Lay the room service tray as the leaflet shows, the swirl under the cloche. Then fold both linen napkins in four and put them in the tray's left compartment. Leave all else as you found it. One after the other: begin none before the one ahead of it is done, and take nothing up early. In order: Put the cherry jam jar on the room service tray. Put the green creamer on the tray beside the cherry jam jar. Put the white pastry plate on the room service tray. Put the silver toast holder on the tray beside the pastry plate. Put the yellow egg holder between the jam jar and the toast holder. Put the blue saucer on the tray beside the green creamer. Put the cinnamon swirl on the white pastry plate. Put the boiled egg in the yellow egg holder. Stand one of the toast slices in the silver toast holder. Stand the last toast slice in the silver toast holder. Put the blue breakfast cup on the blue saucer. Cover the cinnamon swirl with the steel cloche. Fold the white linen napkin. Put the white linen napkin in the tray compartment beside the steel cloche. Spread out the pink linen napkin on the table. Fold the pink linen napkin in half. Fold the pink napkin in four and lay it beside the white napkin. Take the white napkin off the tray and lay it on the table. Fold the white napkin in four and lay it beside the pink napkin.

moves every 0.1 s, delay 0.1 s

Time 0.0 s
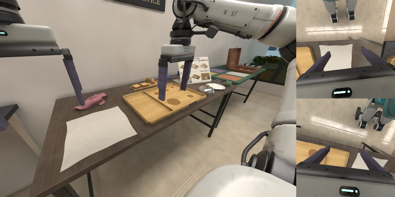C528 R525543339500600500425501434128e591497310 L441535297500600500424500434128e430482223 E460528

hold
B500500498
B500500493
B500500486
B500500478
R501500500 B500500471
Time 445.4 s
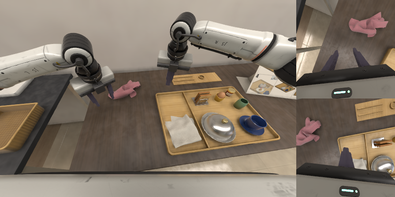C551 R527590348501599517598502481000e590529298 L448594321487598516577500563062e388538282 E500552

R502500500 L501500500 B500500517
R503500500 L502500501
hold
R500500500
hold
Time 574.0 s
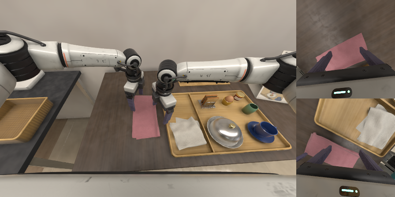C551 R516617319500600500535500406116e586536300 L484617335500600500524500597116e421527300 E500552

R496506512500512500500 L500506487499489500500
R496505511500511500500 L500507487500489500500
R496506511500510500500 L501506488500489500500
R496506510500510500500 L501506488500490500500
R496506510501510500500 L501506489500491500500
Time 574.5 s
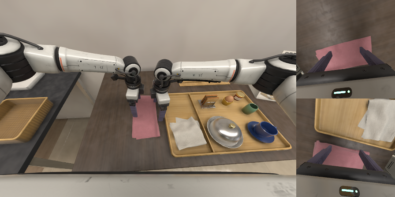C551 R514621325500600499514499401116e582539301 L484620329500600500503500600116e419528299 E500552

R497504507501507500500 L501504492500494500500
R499501503 L501502496499497500500
hold
hold
hold
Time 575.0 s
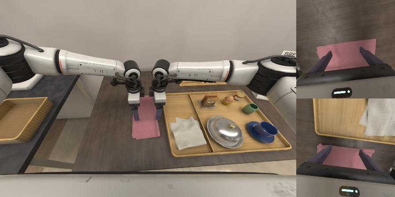C551 R513622328500600500506500400116e581539301 L484622326500600499495501600116e419528299 E500552

R500505500 L500504500
R499509500 L499508501
R498512500 L499511501501500500500
R497513500 L499513500
R498513500 L499512499
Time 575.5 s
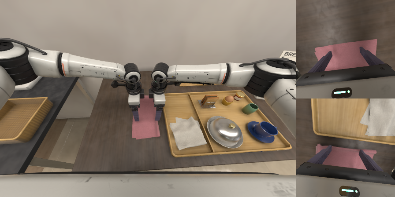C551 R512627328500600500506500400116e580542301 L484626326500600500495500600116e420530300 E500552

R498511500 L500510500
R498509500 L500509500
R499507500 L500507500
L500504500
hold
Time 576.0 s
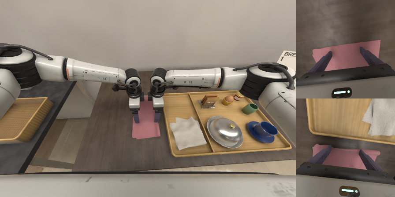C551 R511631328500600500506500400116e579544301 L484631326500600500495500600116e420533300 E500552

hold
R500500500
hold
R500504500 L500503501
R500507500 L499506500
R500509500 L500507500
R500509500 L500507500
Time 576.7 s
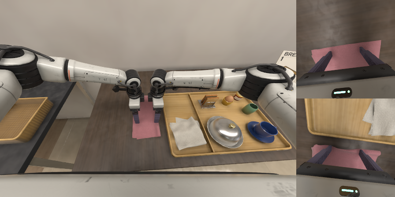C551 R511633328500600500506500400116e578546301 L484633326500600500495500600116e420534300 E500552

R500508499 L500506500
L500506500
R500507499
R500506499
hold
hold
R500505500 L500505500
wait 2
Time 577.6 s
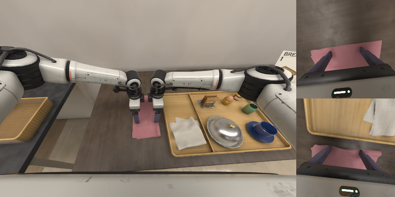C551 R511633328500600500506500400116e578546301 L484633327500600500495500600116e421534300 E500552

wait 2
R500506499500500500490 L500505500500500499490
R500506499500500500490 L500505500500500499490
R500505500500500500490 L500505500500500500490
L500505500500500500490
R500506499 L500505499500500500490
R501506499500500500490 L500506499500500500490
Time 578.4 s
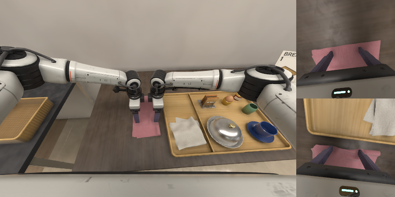C551 R511633328500600500506500400106e578546301 L484633327500600500495500600098e420534300 E500552

R501506500500500500490 L499506500500500500490
R501506500500500499490 L499505500500500500490
R501506500500500499490 L499506500500500500490
R501506500500500500490 L499506500500500500490
R501506500500500500490 L499506500500500500490
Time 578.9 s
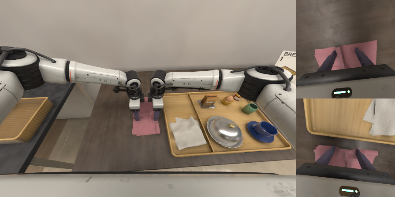C551 R511633328500600500506500400078e578546301 L484633327500600500495500600078e421535300 E500552

R501505500500500499490 L499506500500500500490
R501506500500500499490 L499506500500500500490
R501506500500500500490 L499506500500500500490
R501506500500500500490 L499506500500500500490
R502506500500500499490 L499506500500500500490
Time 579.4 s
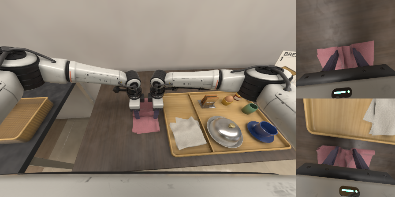C551 R511633328499600500506500400058e578546301 L484633327500600500495500600050e420535300 E500552

R502506500500500499490 L499506500500500500490
R501506500500500499490 L499506500500500500490
R501506500500500499490 L499506500500500500490
R501506500500500500490 L499506500500500500490
R501506500500500500490 L499506500500500500490
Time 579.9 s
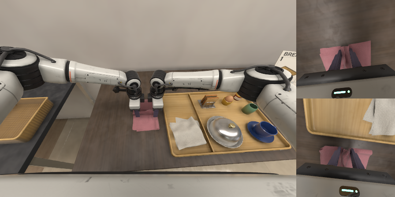C551 R511633328500600500506500400031e578546301 L484633327501600501495499600031e420535300 E500552

R502506501500500499490 L499506500500500500490
R502506501500500499490 L499506499500500500490
R502506500500500499490 L499506500500500500490
R502506500500500500490 L498506499499500501494
R502506500500500500494 L498506499499500501494
